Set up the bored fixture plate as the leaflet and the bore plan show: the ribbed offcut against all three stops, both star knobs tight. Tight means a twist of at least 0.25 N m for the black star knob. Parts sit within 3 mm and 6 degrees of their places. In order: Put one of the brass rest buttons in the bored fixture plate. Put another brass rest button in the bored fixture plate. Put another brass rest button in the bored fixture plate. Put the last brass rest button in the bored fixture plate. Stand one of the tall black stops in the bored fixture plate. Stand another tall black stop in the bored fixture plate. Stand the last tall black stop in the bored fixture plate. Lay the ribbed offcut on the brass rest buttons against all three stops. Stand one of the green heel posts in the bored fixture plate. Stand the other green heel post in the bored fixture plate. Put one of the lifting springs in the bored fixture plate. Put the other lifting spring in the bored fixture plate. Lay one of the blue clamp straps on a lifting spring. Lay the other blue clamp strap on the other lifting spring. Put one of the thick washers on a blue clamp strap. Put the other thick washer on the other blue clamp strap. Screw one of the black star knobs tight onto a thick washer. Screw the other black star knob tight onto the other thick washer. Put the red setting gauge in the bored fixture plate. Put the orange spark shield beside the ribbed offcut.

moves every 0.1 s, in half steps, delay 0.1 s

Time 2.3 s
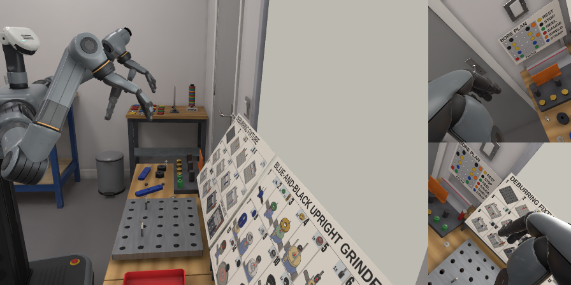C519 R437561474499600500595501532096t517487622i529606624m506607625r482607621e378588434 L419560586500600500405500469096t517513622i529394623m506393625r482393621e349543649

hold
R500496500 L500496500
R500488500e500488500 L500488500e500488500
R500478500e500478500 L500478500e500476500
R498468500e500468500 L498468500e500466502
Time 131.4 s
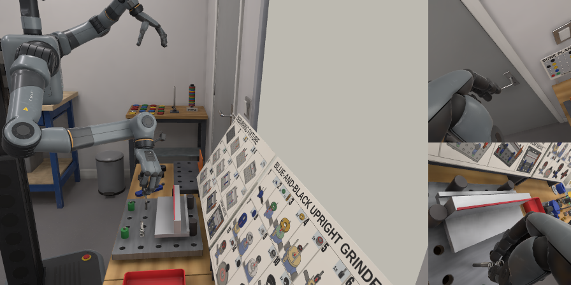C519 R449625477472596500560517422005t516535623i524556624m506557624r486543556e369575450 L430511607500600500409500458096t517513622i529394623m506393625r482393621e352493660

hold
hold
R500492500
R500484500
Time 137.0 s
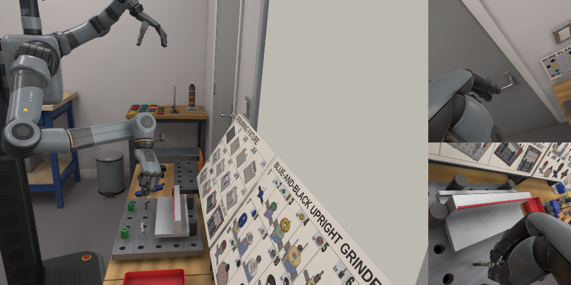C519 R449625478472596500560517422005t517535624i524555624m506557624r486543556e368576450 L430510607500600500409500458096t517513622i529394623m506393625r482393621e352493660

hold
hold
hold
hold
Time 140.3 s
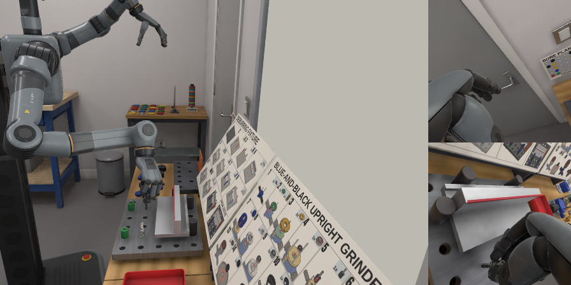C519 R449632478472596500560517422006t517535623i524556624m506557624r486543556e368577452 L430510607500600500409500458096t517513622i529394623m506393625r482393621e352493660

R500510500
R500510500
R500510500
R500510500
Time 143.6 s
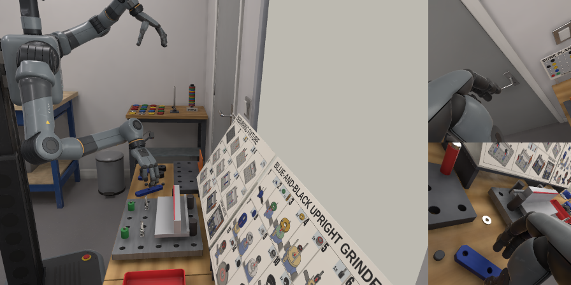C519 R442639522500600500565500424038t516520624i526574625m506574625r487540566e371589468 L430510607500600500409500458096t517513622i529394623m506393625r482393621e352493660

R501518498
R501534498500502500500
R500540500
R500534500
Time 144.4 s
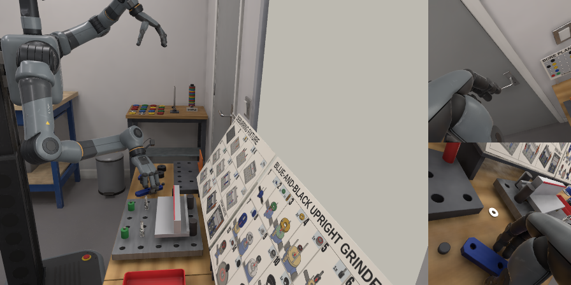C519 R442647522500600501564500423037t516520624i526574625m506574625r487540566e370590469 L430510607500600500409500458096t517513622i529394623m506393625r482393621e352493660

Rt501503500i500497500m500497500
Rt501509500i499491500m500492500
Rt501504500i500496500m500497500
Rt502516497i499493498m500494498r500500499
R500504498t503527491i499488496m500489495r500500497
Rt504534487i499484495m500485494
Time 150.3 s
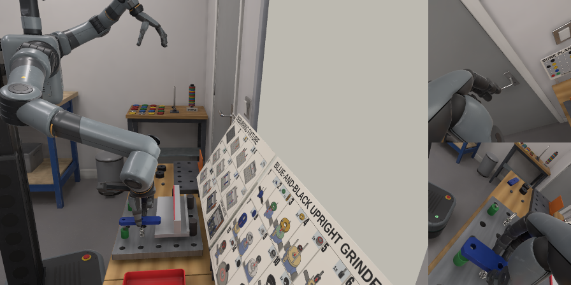C519 R452628440500600501487499599022t517528623i525567624m506567624r487542557e380548437 L430511607500600500409500458096t517513622i529394623m506393625r482393621e352493660

R498508500
R500508500
R500508500
R498508500
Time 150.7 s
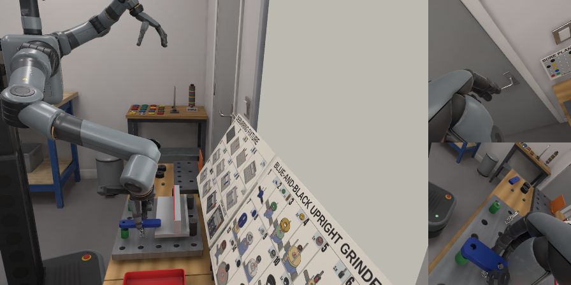C519 R452631440500600501487499599022t516528623i525567624m506567624r487542557e381549438 L430511607500600500409500458096t517513622i529394623m506393625r482393621e352493660

R498508500
R498508500
R498508500
hold
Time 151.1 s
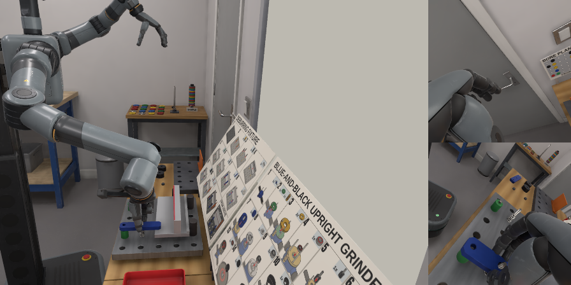C519 R452633440500600501487499599022t516528623i525566624m506567624r487542557e381550438 L430511607500600500409500458096t517513622i529394623m506393625r482393621e352493660

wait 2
Rt504527490i499485496m500486495r500501499
Rt502512497i500494499m500494498
Rt500499500i500501500m500501500r500499500
R500494500t500499500r500499501
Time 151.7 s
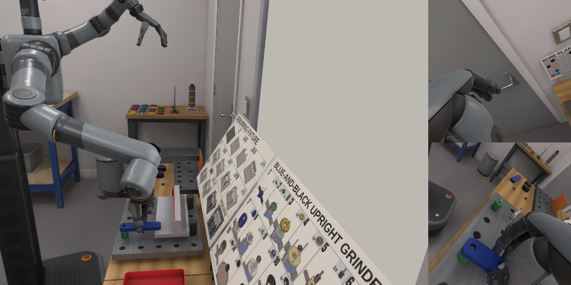C519 R452633440500600501487499599023t516528623i525567625m506567624r486543556e381551439 L430511607500600500409500458096t517513622i529394623m506393625r482393621e352493660

R500478500t500499500i500502500m500502500
R499460504t500499500i500502500m500502500e486466485
R497454519500506498500t500495500i500505500m500505500r500500501
R494458541500516498500t500493500r500499505
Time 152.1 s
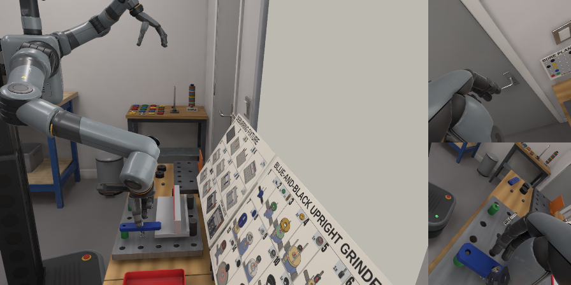C519 R452627441500600501487499599027t516526623i526569624m506570624r487542557e380547437 L430511607500600500409500458096t517513622i529394623m506393625r482393621e352493660

R487472573500528500500r500498506
R484486601502538500500i500502500r500499506
R481498616502546500500r500500505e446470482
R478506621501550498500r500500503e457466486
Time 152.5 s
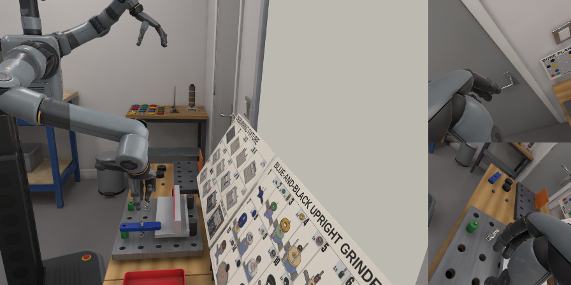C519 R449622458500600500511500599037t516519623i526573624m506573624r487540564e370540432 L430510607500600500409500458096t517513622i529394623m506393625r482393621e352493660

R478512619501550498500r500500502e475460490
R477516615501548498500e503448495
R480514595501538498500e523448501
R487512571503528497500e534456504
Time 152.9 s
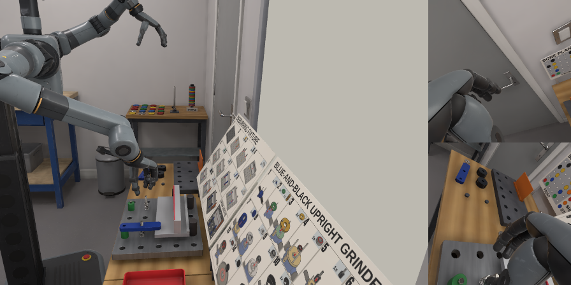C519 R444625482500600499545501589038t516519623i526574624m506573624r487540566e366530430 L430510607500600500409500458096t517513622i529394623m506393625r482393621e352493660

R488512559503524497500e517488504 Le500500500
R485512557502524500500e477552497
R484514568502528500500e434622500
R483514580501534498500e423658521
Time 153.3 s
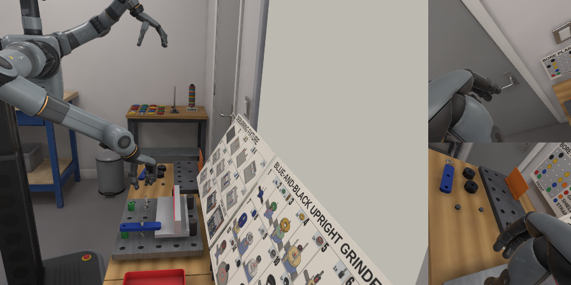C519 R441628498499600500564501577038t516519623i526574624m506573624r487540566e364537431 L430511607500600500409500458096t517513622i529394623m506393625r482393621e352493660

R480516594500540498500e427664547
R479518606500546498500
R477520617500548498500
R476520621500550498500
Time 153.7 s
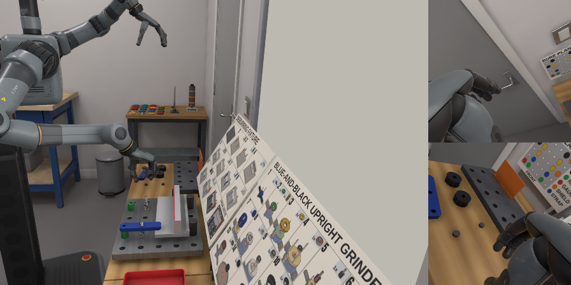C519 R437631517500600500583500556038t516519623i526574624m506573624r487540566e353564440 L430510606500600500409500458096t517513622i529394623m506393625r482393621e352493660

R474518620500550498500
R472514620500550498500e483590632
R471510616500550498500e493570629
R473508608500546500500e497550622
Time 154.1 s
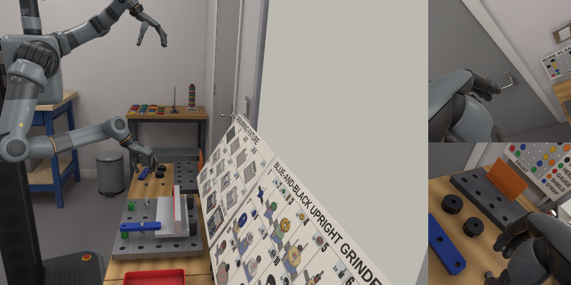C519 R432634543500600500598500521038t516519623i526574624m506573624r487540566e347589467 L430510607500600500409500458096t517513622i529394623m506393625r482393621e352493660

R476510594500538500500e513532596
R484518568500528500500e531516552
R491522539500516498500e532508523
R496516516500508500500e518502508
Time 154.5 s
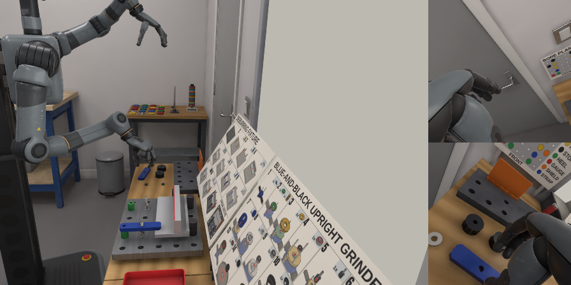C519 R428637561500600500600500494038t516519623i526574624m506573624r487540566e350597487 L430511607500600500409500458096t517513622i529394623m506393625r482393621e352493660

Re506500501
R500500498
hold
hold
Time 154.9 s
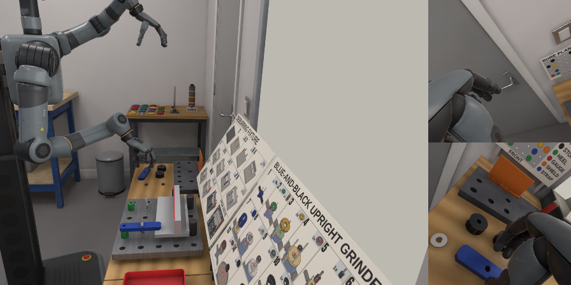C519 R427638562500600500600500492038t516519623i526574624m506573624r487540566e352597488 L430511607500600500409500458096t517513622i529394623m506393625r482393621e352493660

R501518498
R501536498500502500500
R501538498
R500532500
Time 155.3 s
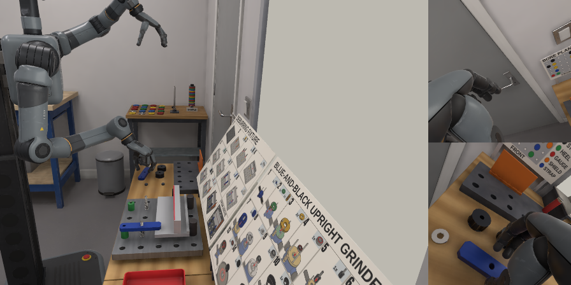C519 R428643561500600500600500491038t516519623i526574624m506573624r487540566e352597488 L430511607500600500409500458096t517513622i529394623m506393625r482393621e352493660

R500518500
R498506500
hold
Rt501500501
Rt501502500i500498500m500498500
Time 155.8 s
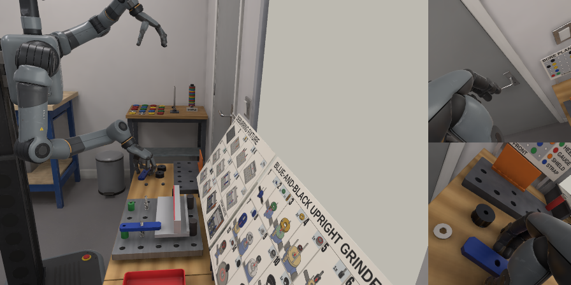C519 R428646561500600500600500491038t516519623i526574624m506573624r487540566e352597488 L430510607500600500409500458096t517513622i529394623m506393625r482393621e352493660

Rt501507500i499493500m500492500
Rt500512500i499489500m500489500
Rt501506500i500498500m500499500
Rt502516496i500495498m500495497r500500498
Rt503528489i499490496m500490494r500500497
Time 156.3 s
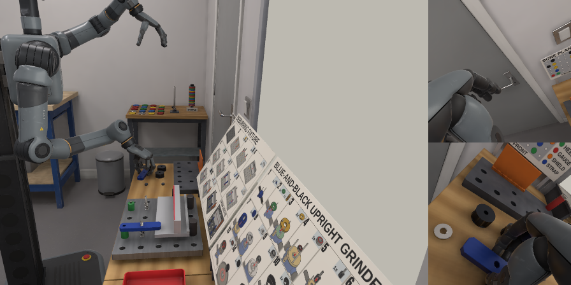C519 R428646561500600500600500491026t517525624i525568625m506568625r487540566e352597488 L430510607500600500409500458096t517513622i529394623m506393625r482393621e352493660

Rt504531487i499486495m500486494
Rt504531488i499483495m500483494r500500497
Rr500500497
R502498500
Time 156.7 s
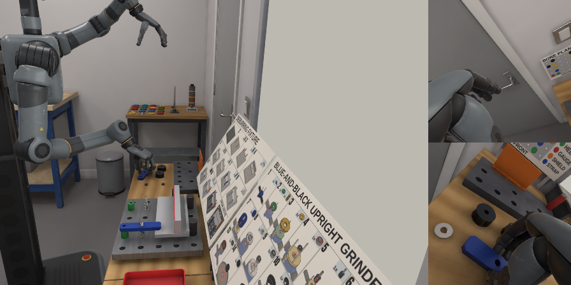C519 R428646561500600500600500491022t517529622i525568624m506567623r487540563e352597488 L430511607500600500409500458096t517513622i529394623m506393625r482393621e352493660

R501486498t504531487r500500497
R502470491500504500500
R507462471500514500500
R513458445500526498500r500501498
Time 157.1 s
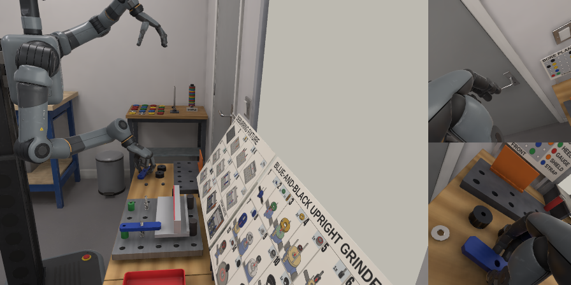C519 R428644560500600500600500490022t517528623i525567624m506567624r487541560e351597488 L430511607500600500409500458096t517513622i529394623m506393625r482393621e352493660

R521462417500538498500
R526468397500548500500e479496489
R530472388500552500500r500501498e493496481
R531470385500554498500e503496481
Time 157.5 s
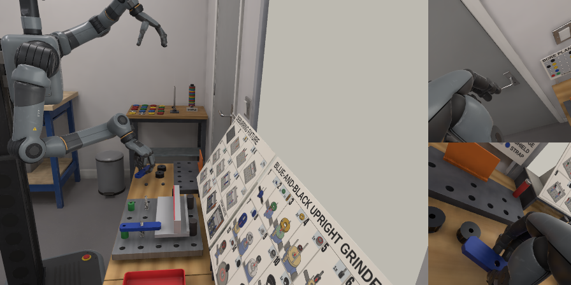C519 R432636544500600500593500464022t517529623i525567624m506567624r487541558e347596486 L430511607500600500409500458096t517513622i529394623m506393625r482393621e352493660

R531470385498554499500e506496484
R531470383498554499500e507498494
R531470383498554500500e509502504
R529470384498554500500e515506511
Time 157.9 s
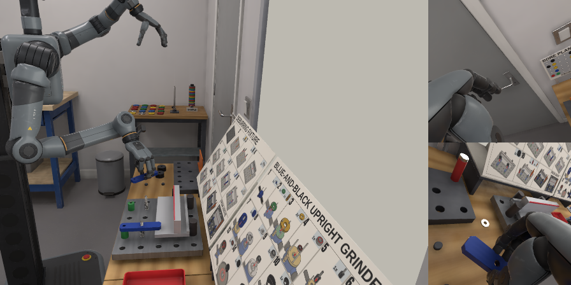C519 R438630519500600500572500431022t517529623i525567624m506567624r486542556e347595483 L430510607500600500409500458096t517513622i529394623m506393625r482393621e352493660

R530470386498554499500e523506511
R530470386498554499500e533506510
R529472392498550500500e541504508
R526480405500544500500e542502504
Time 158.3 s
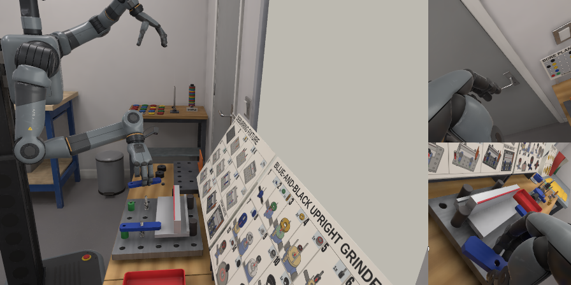C519 R444625494500600500539500408022t517529623i525567624m506567624r486542556e352597485 L430511607500600500409500458096t517513622i529394623m506393625r482393621e352493660

R520496429498534499500
R513508453498522499500
R507508478498510499500
R501502494
